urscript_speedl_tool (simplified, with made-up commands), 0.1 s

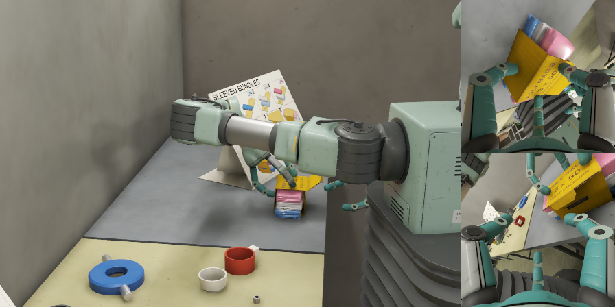R 264 591 1477, -93 21 -29, 15 96 23, 93, tips 0 -54 147, 48 27 147, -47 27 147. L 137 602 1545, 63 77 -10, 50 -31 81, 75, tips 0 45 147, 39 -23 147, -40 -23 147. Base. Camera 674, 0 32 95, 100 1 0

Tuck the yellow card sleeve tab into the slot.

right: speedl(in_tool([0.042, -0.109, 0.012, 0.00, 0.00, 0.00]), a=5)
right: rq_move(87)
right: set_thumb([0.000, 0.000, 0.000])
right: set_index([0.000, 0.000, 0.000])
right: set_middle([0.000, 0.000, 0.000])
left: speedl(in_tool([0.000, 0.000, 0.000, 0.00, 0.00, 0.00]), a=5)
left: rq_move(147)
left: set_thumb([0.000, 0.000, 0.000])
left: set_index([0.000, 0.000, 0.000])
left: set_middle([0.000, 0.000, 0.000])
set_base([0.000, 0.000, 0.00])
